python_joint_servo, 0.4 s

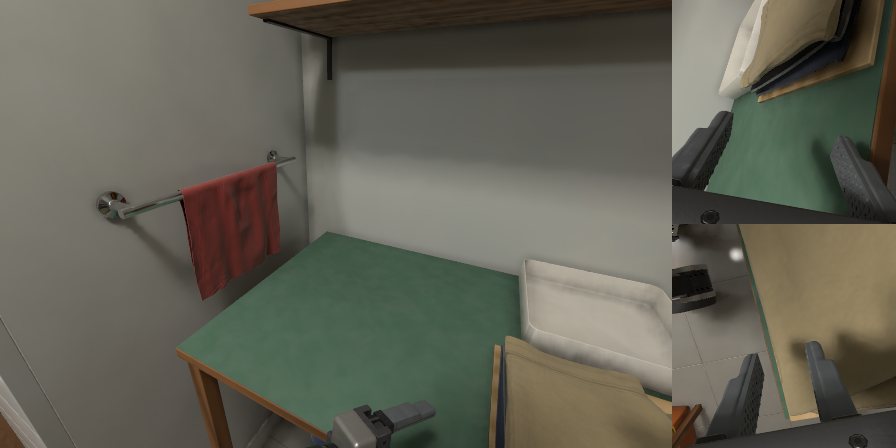R joints 81 55 -75 113 91 -94 -34, 405 -207 916, -1 10 -99, 100 2 0, 33. L joints -22 14 -18 134 -157 35 87, 379 64 850, 80 -55 -26, -34 -5 -94, 75. Torso joints 354. Base. Head 28 24. Camera 121 44 1261, 80 44 -41, 48 -88 0
right.servo_j([1.409, 0.967, -1.317, 1.971, 1.595, -1.632, -0.599])
right.gripper.move(0.033)
left.servo_j([-0.389, 0.250, -0.318, 2.341, -2.734, 0.605, 1.511])
left.gripper.move(0.075)
torso.move(0.354)
base.move(0.000, 0.000, 0.000)
head.move(0.497, 0.421)

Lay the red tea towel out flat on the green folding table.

right.servo_j([1.406, 0.967, -1.318, 1.971, 1.592, -1.629, -0.599])
left.servo_j([-0.377, 0.233, -0.268, 2.342, -2.694, 0.632, 1.426])
left.gripper.move(0.072)
torso.move(0.355)
